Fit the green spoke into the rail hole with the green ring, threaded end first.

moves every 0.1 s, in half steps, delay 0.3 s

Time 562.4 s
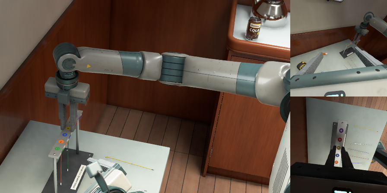C535 R458754552500600500598500479020e540701570 L472706447450549571565467568128e523739349

hold
R504498499502498500496
hold
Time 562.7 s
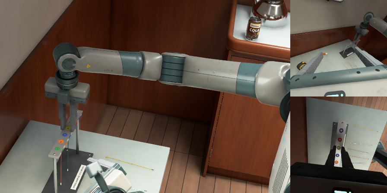C535 R458754552500600500598500479020e540701570 L472706447450549571565467568128e523739349

R502498498500500502497
hold
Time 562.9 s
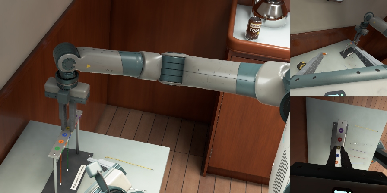C535 R458754552500600500598500479016e540701570 L472706447450549571565467568128e523739349

R502498500500500500497
R502498500500500500500
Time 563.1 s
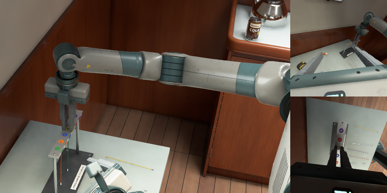C535 R458754552500600500598500480012e540700570 L472706447450549571565467568128e523739349

R504498499500500500497
hold
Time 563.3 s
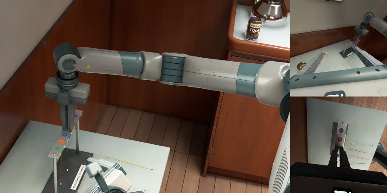C535 R458754552500600500598500480008e540701570 L472706447450549571565467568128e523739349

hold
R502498500500500500506
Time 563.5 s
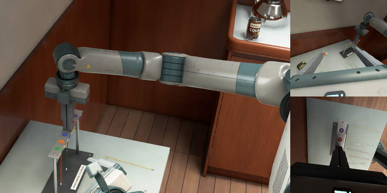C535 R458754552500600500598500480003e540701570 L472706447450549571565467568128e523739349

hold
hold
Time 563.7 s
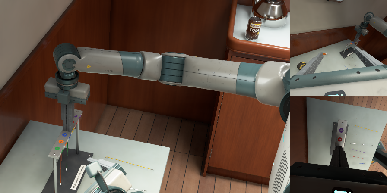C535 R458754552500600500598500480002e540701570 L472706447450549571565467568128e523739349

hold
hold
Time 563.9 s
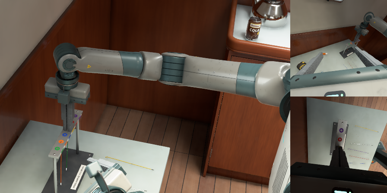C535 R458754552500600500598500480003e540701570 L472706447450549571565467568128e523739349

hold
R502494500
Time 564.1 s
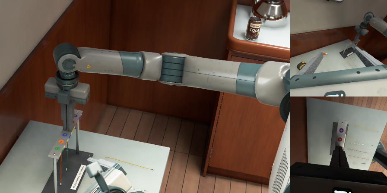C535 R458754552500600500598500480003e540701570 L472706447450549571565467568128e523739349

R502488500
R502478500
R502466500
R502450500e491462506
R504432499e490446510
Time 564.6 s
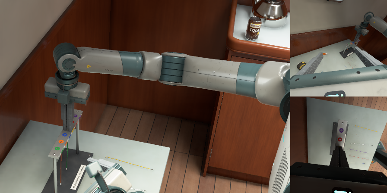C535 R458753552500600500598500480003e540700570 L472706447450549571565467568128e523739349

R504410499e487420515
R504390499e487398517
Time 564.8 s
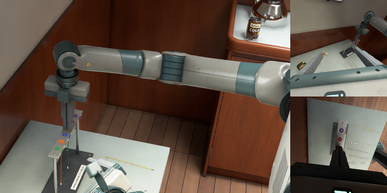C535 R458750552500600500598500480003e540698571 L472706447450549571565467568128e523739349

R504378499e487384515
R504374499e492382512
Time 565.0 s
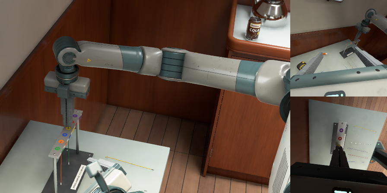C535 R458747552500600501598500480003e539696571 L472706447450549571565467568128e523739349

R508386498e491392506
R510402498e495410505
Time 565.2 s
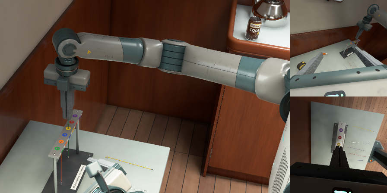C535 R458739552500600501598500480003e539689573 L472706447450549571565467568128e523739349

R510424498e498428500 Le498500502
R510442498e495448497
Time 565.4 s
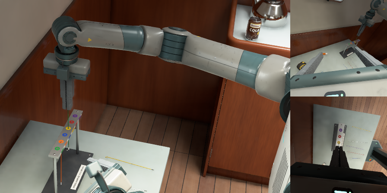C535 R458729552500600501598500480003e538679575 L472706447450549571565467568128e523739349

R508456498
R508464498
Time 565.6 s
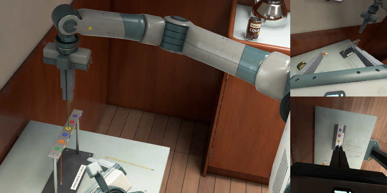C535 R458720552500600501598500480003e539669576 L472706447450549571565467568128e523739349

R506470499
R506472499e497474495
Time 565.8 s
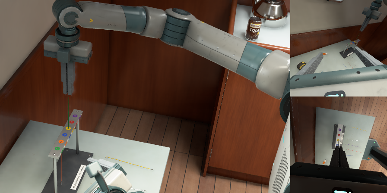C535 R459716552500600501598500480003e539667576 L472706447450549571565467568128e523739349

R504470499e499470494
R504470497e496470493
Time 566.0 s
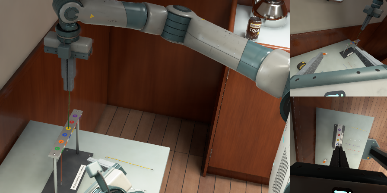C535 R459713552500600500598500480003e539664576 L472705447450549571565467568128e523739349

R504472497e494476491
R503474495
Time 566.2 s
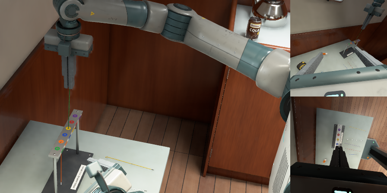C535 R459711552500600500598500480003e539663576 L472706447450549571565467568128e523739349

R501478484
R495482466
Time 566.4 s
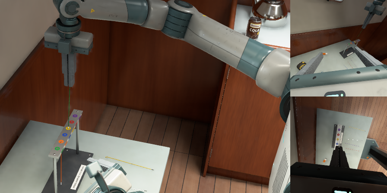C535 R459709552500600500598500480003e539660576 L472706447450549571565467568128e523739349

R489488439
R484492415
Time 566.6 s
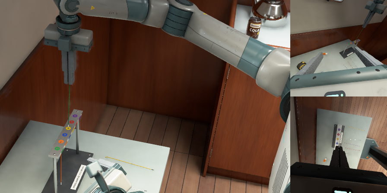C535 R459707551500600500598500480003e539659576 L472706447450549571565467568128e523739349

R483498401
R483502397
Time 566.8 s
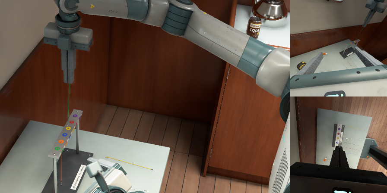C535 R459706550500600500598500480003e538658575 L472705447450549571565467568128e523739349

R485508409
R489510427
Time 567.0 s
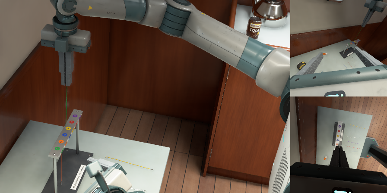C535 R458705544500600500598500480003e536657572 L472706447450549571565467568128e523739349

R495510454
hold
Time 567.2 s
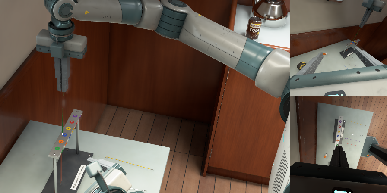C535 R456705536500600501598500480003e533657568 L472706447450549571565467568128e523739349

hold
hold
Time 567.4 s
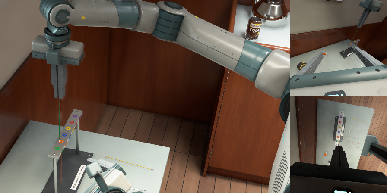C535 R454706528500600501598500480003e530658563 L472706447450549571565467568128e523739349

hold
hold
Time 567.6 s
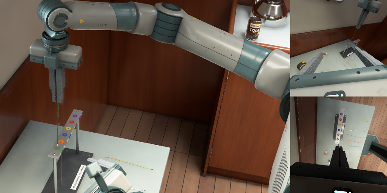C535 R454707527500600501598500480003e529658563 L472706447450549572565467568128e523739349

hold
R502502500
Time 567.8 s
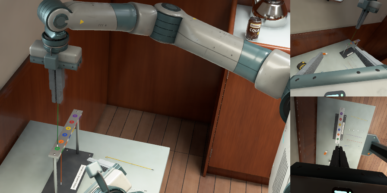C535 R454707527500600500598500480003e529658563 L472705447450549571565467568128e523739349

R502504500
R502508500
R502508500
R504508499
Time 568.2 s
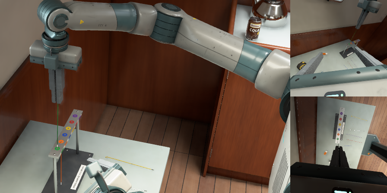C535 R454707526500600500598500480003e529658563 L472706447450549571565467568128e523739349

R504506501
R504506501
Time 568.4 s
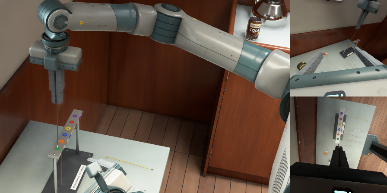C535 R454708526500600500598500480003e529659563 L472706447450549571565467568128e523739349

R502506502
hold
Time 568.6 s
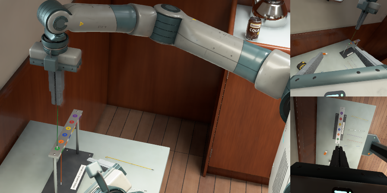C535 R454709526500600500598500480003e529659563 L472706447450549571565467568128e523739349

R502498500
hold
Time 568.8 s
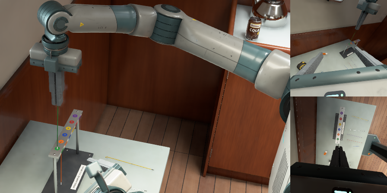C535 R454709526500600500598500480003e529659563 L472706447450549571565467568128e523739349

hold
hold
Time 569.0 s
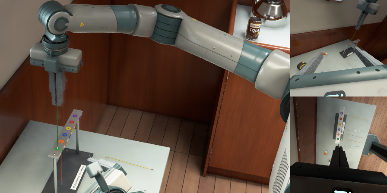C535 R454709526500600500598500480003e529659563 L472705447450549572565467568128e523739349

hold
hold
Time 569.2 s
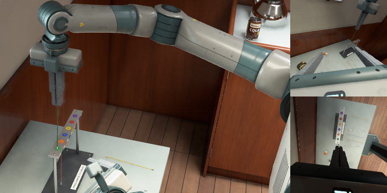C535 R454709526500600500598500480003e529659563 L472706447450549571565467568128e523739349

R504496501
R504494501
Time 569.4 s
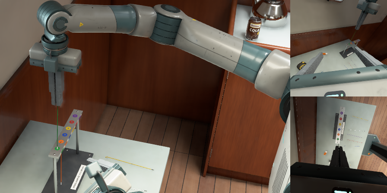C535 R454709526500600500598500480003e529659563 L472706447450549572565467568128e523739349

R504492501
R504492499
hold
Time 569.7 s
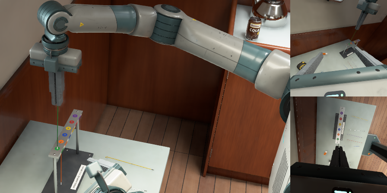C535 R454709526500600500598500480003e529659563 L472706447450549571565467568128e523739349

R502500500
R502504500
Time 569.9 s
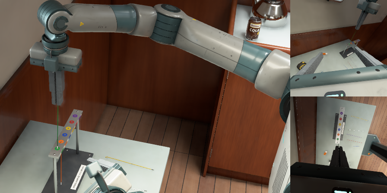C535 R454708527500600500598500480003e529659563 L472706447450549571565467568128e523739349

R502508500
R502508500
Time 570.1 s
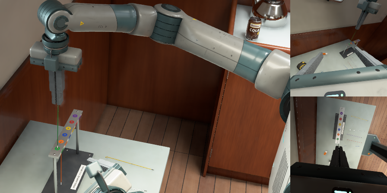C535 R454708526500600500598500480003e529659563 L472706447450549571565467568128e523739349

R502508500
R504498499
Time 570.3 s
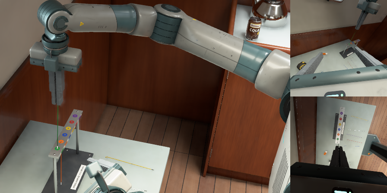C535 R454709526500600500598500480003e529659563 L472706447450549571565467568128e523739349

hold
R502498502
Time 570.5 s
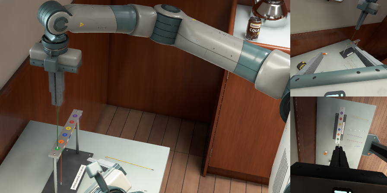C535 R454709526500600500598500480003e529659563 L472705447450549571565467568128e523739349

hold
hold
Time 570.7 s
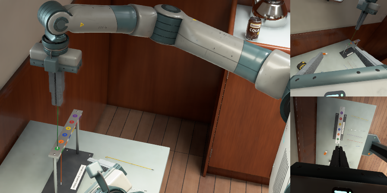C535 R454709526500600500598500480003e529659563 L472705447450549571565467568128e523739349

hold
hold
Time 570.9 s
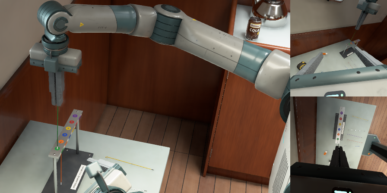C535 R454709526500600500598500480003e529659563 L472706447450549571565467568128e523739349

R504496501
R504494499
R504492499
R502492500
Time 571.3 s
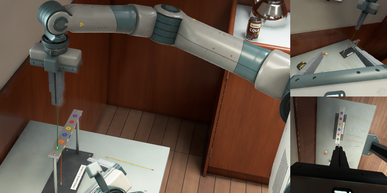C535 R454709526500600500598500480003e529659563 L472706447450549571565467568128e523739349

hold
R502500500
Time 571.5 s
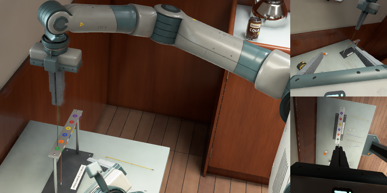C535 R454709526500600500598500480003e529659563 L472706447450549571565467568128e523739349

R502504500
R504508499
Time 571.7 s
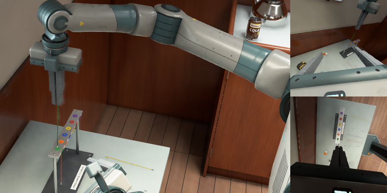C535 R454708526500600500598500480003e529659563 L472706447450549571565467568128e523739349

R504508499
R504508501
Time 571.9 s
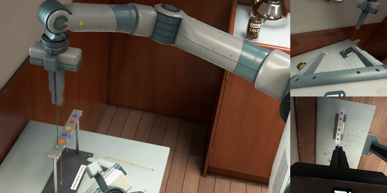C535 R454708526500600500598500480003e529659563 L472706447450549571565467568128e523739349

R502498502
R502498502
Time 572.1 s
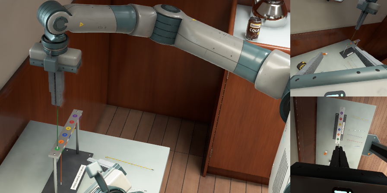C535 R454709526500600500598500480003e529659563 L472706447450549571565467568128e523739349

hold
hold
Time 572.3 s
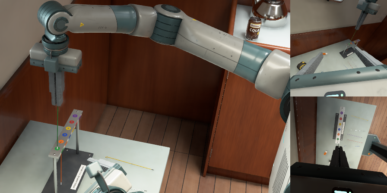C535 R454709526500600500598500480003e529659563 L472705447450549572565467568128e523739349

hold
R504498499
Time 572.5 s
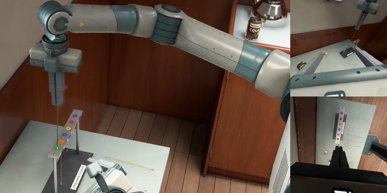C535 R454709526500600500598500480003e529659563 L472706447450549571565467568128e523739349

hold
R504496501
R504492501
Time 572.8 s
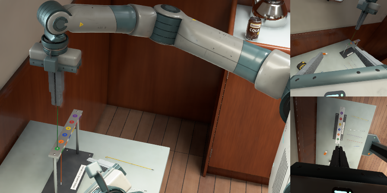C535 R454709526500600500598500480003e529659563 L472706447450549571565467568128e523739349

R502490502
hold
R502498500
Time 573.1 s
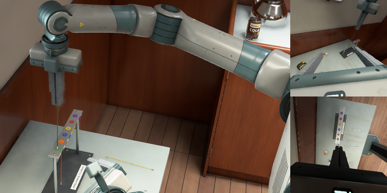C535 R454709526500600500598500480003e529659563 L472706447450549571565467568128e523739349

R504504499
R504508499
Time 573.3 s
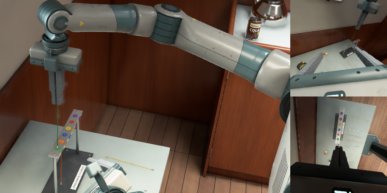C535 R454708527500600500598500480003e529659563 L472706447450549571565467568128e523739349

R504508501
R502508502
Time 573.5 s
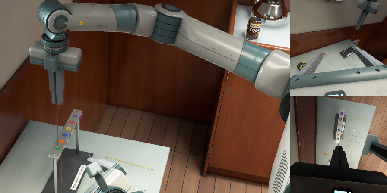C535 R454708527500600500598500480003e529659563 L472706447450549571565467568128e523739349

R502508502
R502498500
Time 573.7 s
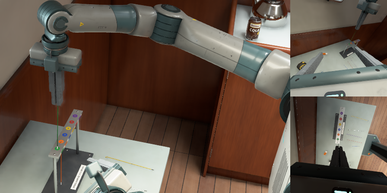C535 R454709527500600500598500480003e529659563 L472706447450549571565467568128e523739349

hold
hold
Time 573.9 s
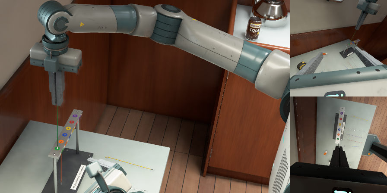C535 R454709527500600500598500480003e529659563 L472705447450549572565467568128e523739349

hold
R504498501
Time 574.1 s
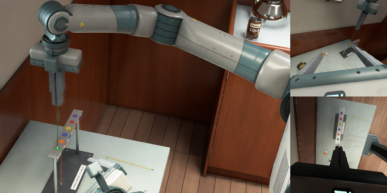C535 R454709526500600500598500480003e529659563 L472705447450549571565467568128e523739349

hold
hold
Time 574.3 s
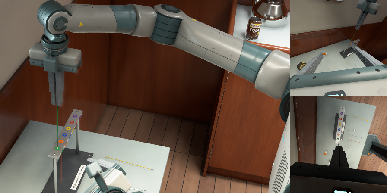C535 R454709527500600500598500480003e529659563 L472706447450549571565467568128e523739349

R504494501
R502492502
